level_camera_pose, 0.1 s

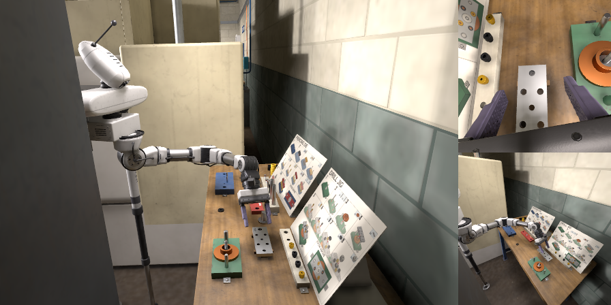R 89 590 961, 12 78 -61, -98 0 -20, 76. Camera 699, -1 32 95, 100 3 0
R522648490512578439402500480076

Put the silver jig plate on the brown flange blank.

R526655493503578438400500495076
